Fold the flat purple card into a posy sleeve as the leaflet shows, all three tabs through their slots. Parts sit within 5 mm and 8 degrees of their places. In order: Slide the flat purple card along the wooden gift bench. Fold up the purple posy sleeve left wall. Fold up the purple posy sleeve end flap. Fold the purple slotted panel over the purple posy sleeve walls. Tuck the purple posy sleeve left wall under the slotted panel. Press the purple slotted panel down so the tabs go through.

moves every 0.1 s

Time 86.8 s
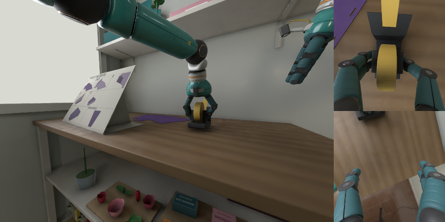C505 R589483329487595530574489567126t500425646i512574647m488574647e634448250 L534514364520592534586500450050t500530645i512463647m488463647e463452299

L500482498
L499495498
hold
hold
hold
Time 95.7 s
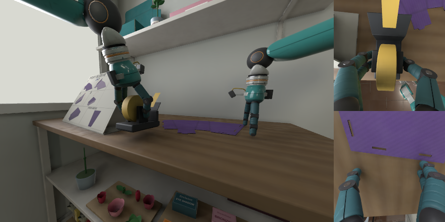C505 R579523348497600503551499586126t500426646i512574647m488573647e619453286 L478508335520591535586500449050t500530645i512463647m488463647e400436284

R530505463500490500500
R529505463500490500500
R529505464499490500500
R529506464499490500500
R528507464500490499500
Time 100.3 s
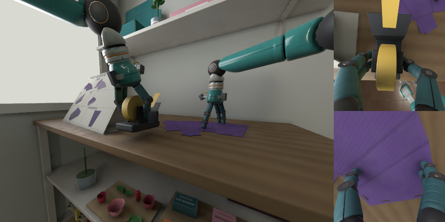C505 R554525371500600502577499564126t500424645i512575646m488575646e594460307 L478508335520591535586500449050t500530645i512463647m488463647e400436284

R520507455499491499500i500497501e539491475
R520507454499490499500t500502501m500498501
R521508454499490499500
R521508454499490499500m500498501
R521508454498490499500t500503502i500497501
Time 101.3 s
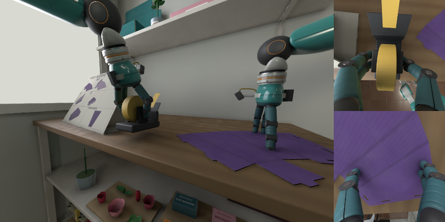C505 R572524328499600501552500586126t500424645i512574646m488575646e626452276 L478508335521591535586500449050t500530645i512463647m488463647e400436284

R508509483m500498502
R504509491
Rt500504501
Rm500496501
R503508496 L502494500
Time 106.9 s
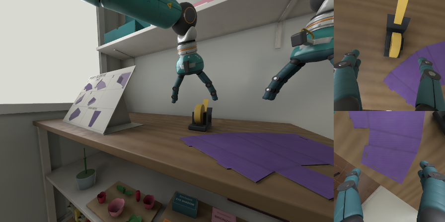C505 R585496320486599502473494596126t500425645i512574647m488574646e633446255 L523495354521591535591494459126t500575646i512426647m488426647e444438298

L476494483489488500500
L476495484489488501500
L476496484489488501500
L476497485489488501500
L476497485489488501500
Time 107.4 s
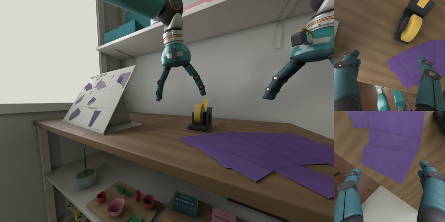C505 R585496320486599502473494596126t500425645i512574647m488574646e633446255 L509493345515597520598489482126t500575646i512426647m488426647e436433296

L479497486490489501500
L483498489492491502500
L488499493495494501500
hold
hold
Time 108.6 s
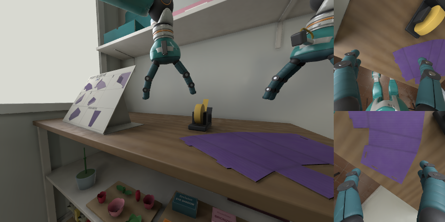C505 R585496320486599502473494596126t500425645i512574647m488574646e633446255 L501492339511599510599489497126t500575646i512426647m488426647e431432295

hold
hold
Le499504502
Le497514506
Le497522509
L500501501e498524509
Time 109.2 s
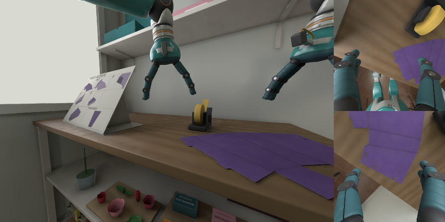C505 R585496320486599502473494596126t500425645i512574647m488574646e633446255 L501492339511599510599489497126t500575646i512426647m488426647e430438297

Le498525508
Le501525508
Le501526507
Le503527507
Re500500500 Le504523505
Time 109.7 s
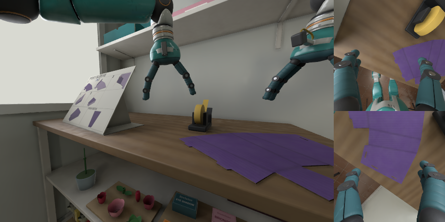C505 R585496320486599503473494596126t500425645i512574647m488574646e633446255 L501492339511599510599489498126t500575646i512426647m488426647e430452301

L500501500
hold
hold
hold
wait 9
L500499500
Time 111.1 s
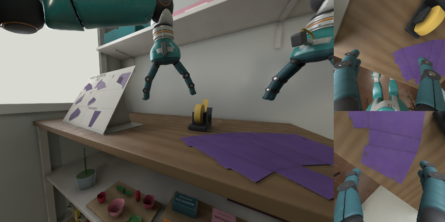C505 R585496320486599502473494596126t500425645i512574647m488574646e633446255 L501492339511599509599489498126t500575646i512426647m488426647e431455302

R500495500e500496499 L500495500e500497499
R500486500501500500500e500487498 L500486500501500500500e501489498
R500478500e499478498 L500478499e501479496
R500474500e499475498 L500474499e501473495
R500476500e499477500 L500476500e502474495
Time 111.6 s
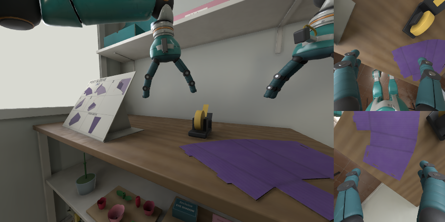C505 R585495319486599503473493596126t500425645i512574647m488574646e633446253 L501491338511599511599489498126t500575646i512426647m488426647e431454300

R499480500e499480500 L500481501e502478495
R500489500e500485501 L500490501e501485496
R500498500499500500500e500493502 L500499500499500500500
Re501500503
hold
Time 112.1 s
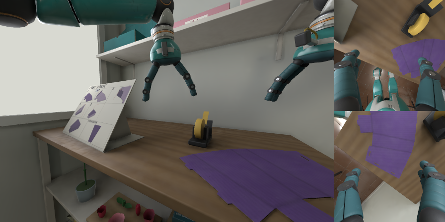C505 R585497318486599502473494596126t500425645i512574647m488574646e633447253 L501493338511599509599489498126t500575646i512426647m488426647e432455297

hold
hold
hold
B498497501
B495493502
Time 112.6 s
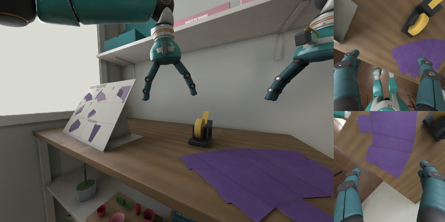C505 R585496318486599502473494596126t500425645i512574647m488574646e633447253 L502493338511599509599489498126t500575646i512426647m488426647e432454297

B491488503
B488484504
B485480505
B483477506
B480473507
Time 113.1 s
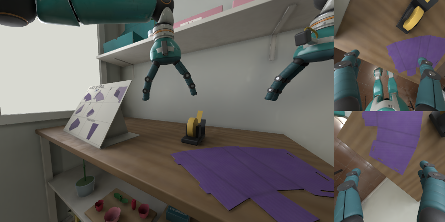C505 R585496318486599502473494596126t500425645i512574647m488574646e633447253 L501493338511599509599489498126t500575646i512426647m488426647e432454297

L501500500 B478470508
B476468509
B475466510
B473464510
B472462510
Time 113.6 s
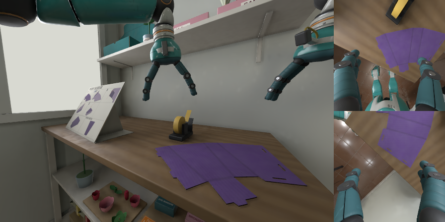C505 R585496318486599502473494596126t500425645i512574647m488574646e633447253 L502493338511599509599489498126t500575646i512426647m488426647e432454297

B472461510
B472462510
B472463510
B473463510
B474464510
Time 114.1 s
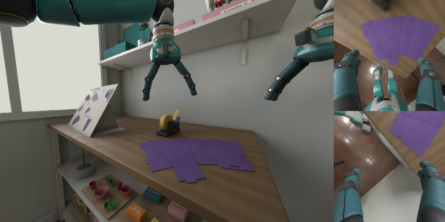C505 R585496318486599502473494596126t500425645i512574647m488574646e633447253 L502493338511599510599489498126t500575646i512426647m488426647e432454297

B475466509
B477469508
B479472508
R499500501 B481475507
B484478506
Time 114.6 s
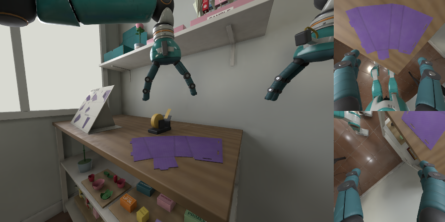C505 R585496318486599503473494596126t500425645i512574647m488574646e633447253 L502493338511599510599489498126t500575646i512426647m488426647e432454297

B487482505
B490486504
B493490502
B496495501
hold
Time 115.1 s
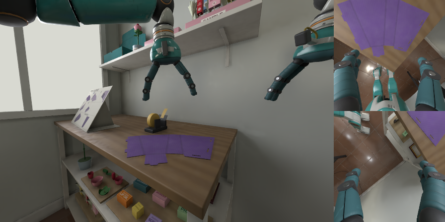C505 R585497318485599503473494596126t500425645i512574647m488574646e632447253 L502493338511599510599490498126t500575646i512426647m488426647e432454297

hold
hold
hold
hold
R487503508500501503500t500508500i500492500m500492500 L494505503500498500500t500493500i500507500m500508500
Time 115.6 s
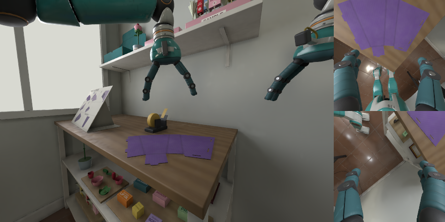C505 R585496318486599502473494596126t500425645i512574647m488574646e633447253 L502493338511599510599489498126t500575646i512426647m488426647e432454297

R472507517501501506500t500512500i500488500m500488500 L487510506499496499500t500488500i500512500m500512500
R459512525501502508500t500512500i500489500m500488500 L480516510498495499500
R451513530501502510500t500509500i500490500m500489500 L477519511498494499500t500491499i500510499m500510499
R448515532501502511500t500507500i500489500m500489500 L477520512498493499500t500493499i500510499m500510499
R448515532501503511500t500506500i500489500m500489500 L477520511498493499500t500494500i500511500m500511500
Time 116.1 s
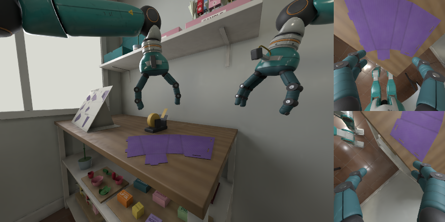C505 R563502332471595504477489597099t500440646i512558647m488557647e627455271 L492501342511599508599488508100t500560646i512443647m488443647e425459297

R448516531501503511500t500505500i500489500m500489500e479518536 L477521511499493499500t500494500i500512500m500512500
R448516531502502511500t500506499i500489498m500488496e477519534 L477522511499494499500t500493500i500512497m500512497
R447517532502502512500t500507499i500489494m500488492e475520532 L478522511498494499500t500493500i500512494m500512494
R448519532501502511500t500508500i500488489m500487486 L479523511498494499500t500492500i500513487m500513487
R449518532501502511500t500509498i500488486m500489488 L480521511499494499500t500492498i500512486m500512486
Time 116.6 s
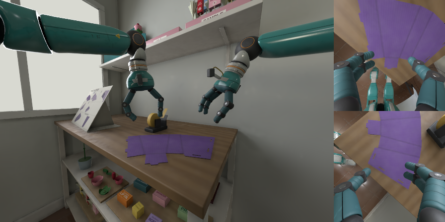C505 R534512349452588507484483597071t500450645i512539641m488537639e613466290 L480513348513599506597486520071t500550646i512462640m488462640e417466295

R449522531501503511500t500509494i500491489m500496493 L480526509498494500500t500491494i500503493m500504493
R450522531501503510500t500509491i500497494m500497496 L482525509499495500500t500491491i500503496m500503496
R451524531501502510500t500510488i500498498 L482526509499496499500t500490488
R451526531501502510500t500511493i500499499 L482527509499496499500t500489493i500501499m500501499
R453527529501502509500t500509500i500493498m500494498e457523517 L484526508499496500500t500489500i500506497m500506497
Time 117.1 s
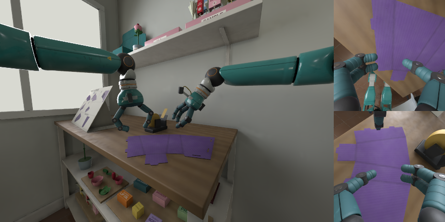C505 R506524365437577510492481598047t500466633i512530631m488530630e592480303 L469527353513599505595486529048t500534634i512469631m488469631e413473294

R463524523501501507500t500498501i500499500m500499500 L488522506500497500500t500502501i500501499m500501499
R475518516501501505500t500499496m500501501 L492516504500498500500t500501496
R487509509t500500494i500503501 L496508502t500501494
Rt500504498i500497499m500497499 Lt500497498i500503499m500503499
R501500501t500499500i500501500m500501500 Lt500501499i500499500m500499500
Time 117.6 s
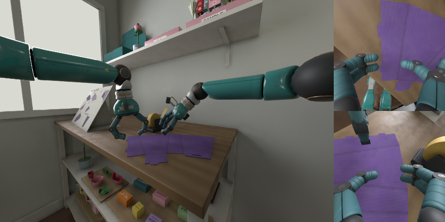C505 R494532373431572511494480598043t500469630i512529630m488529631e579486307 L465534355513599504594486532043t500531630i512471630m488471630e412477293

Rt500503498i500498499m500498499 Lt500499500i500502500m500502500
Rt500499499i500502501m500502501 Lt500500499i500498501m500498501
Rt500500499
Lt500500499
Rm500501500
Ri500501500
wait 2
R503508501500501500500 L499506501
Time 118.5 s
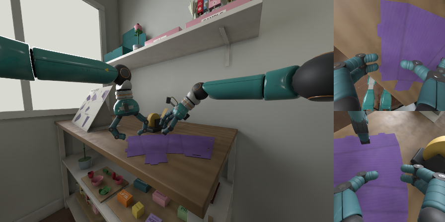C505 R494532373432572511494480598044t500469629i512530631m488530631e580486307 L465534355513599505594486532044t500531629i512470631m488470631e412477293

R506515501 L499513502
R504518501 L499515502
R501515501 L500512501
R500514500 L500507500
R500512499
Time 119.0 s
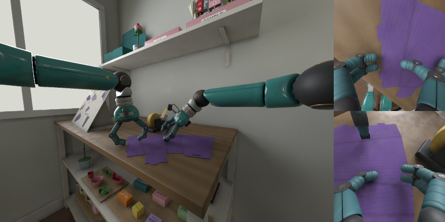C505 R496540373432572512495480598044t500469629i512530631m488530631e579491306 L465540356513599504594487532044t500531629i512470631m488470631e413480293

R500510500
R500513500 L500501500
hold
Rt500498502
hold
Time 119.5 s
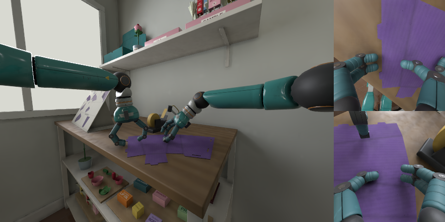C505 R495541373431572511495481598043t500470628i512530631m488530631e578492306 L465540356513599505594486532044t500531629i512470631m488470631e413480293

Rt500498503
Rt500497503
hold
Rt500497504 L500500502
L500500503
Rt500496504
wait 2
L500502502
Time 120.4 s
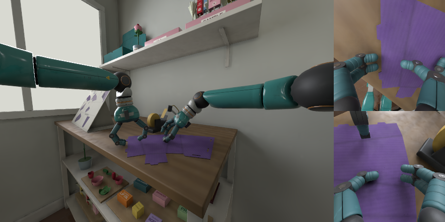C505 R495541373431572511495481598043t500470629i512530631m488530631e578491306 L465540356513599505594486532044t500531629i512470631m488470631e413480294

Rt500495504 L501504502
L503506503
L504505503
L504503503
R500513500 L505502503
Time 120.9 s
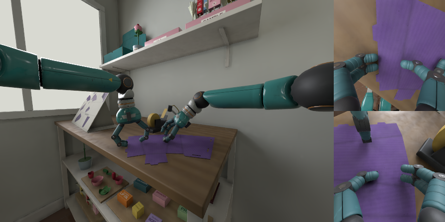C505 R495541373431572511495481598043t500470629i512530631m488530631e578491306 L467542357513599505594487532044t500531629i512470631m488470630e415481294

Rt500494505 L506502503
L506502503
L506502503500500499500
L506502503
Li500504500m500504500
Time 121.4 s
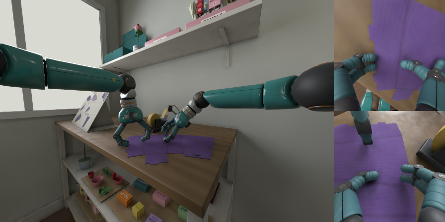C505 R496541373431572511495481598043t500470629i512530631m488530631e579492306 L468541358512599504594487533048t500531629i512466631m488466631e417480295

hold
Rt500493505 Li500506499m500506499
Li500507499m500507499
hold
Rt500493504 Li500508499m500508499
L504502502i500508499m500509499
L503500502i500509499
Rt500492504 L504499503m500509499
L506496503i500508498
L507493503i500508498m500509498
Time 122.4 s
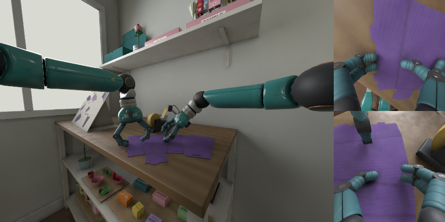C505 R496540374431572511495481598044t500469629i512530631m488530631e579491306 L468541357512599504594487533046t500531629i512468632m488468632e417480295

L507491503i500509497
L508491503
L510490504m500510497
L511490504
Rt500493505 L513490505501501497500i500510496m500510496
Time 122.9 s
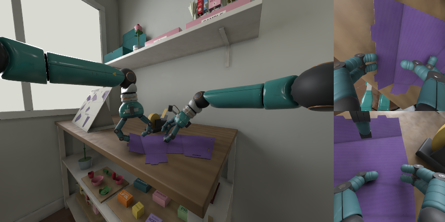C505 R496540374431572511495480598044t500469629i512530631m488530631e579491306 L469536358512599504594487533046t500531629i512469631m488468631e418478296

L514490505501501496500m500510496
L516491505502500494500m500510497
L517494506502500494500
Rt500492505 L517496506502501494500i500505500
L516498505502501494500i500502502m500502502
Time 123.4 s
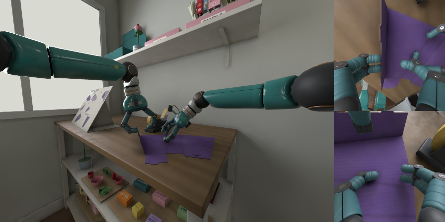C505 R496541374431572511495481598044t500469629i512530631m488530631e578491306 L475529360520598507592479532037t500531629i512478627m488477627e419476296

L514499505501500494500i500499503m500499503
L513499505501500494500i500496503m500497503
L509494507501495494500i500495503m500495503
L502485509500487492500i500494503m500494503
L496482514498478489500i500495502m500495502
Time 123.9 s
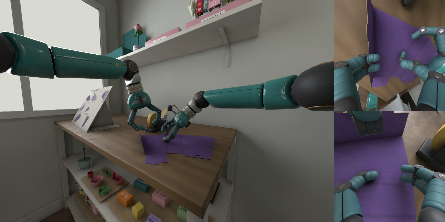C505 R496540374431572511495481598044t500469629i512530631m488530631e578491306 L480525363530595511586468539040t500531629i512474631m488474631e419476296

Rt500492505 L494487518496470485500i500496500m500496500
L495495520494467482500
L495499521493467480500i500499499
L494503519491467479500
L493507516489468479500
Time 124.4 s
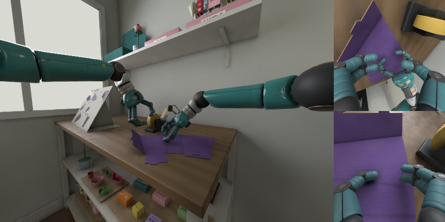C505 R496540374431572511495481598044t500469629i512530631m488530631e578491306 L478521373549583525536455582044t500531629i512470631m488470631e414480294

L490512515488470478500
Rt500491505 L488515513487471477500
L488519512486472476500
L489522512485474475500
L492525513487479478500
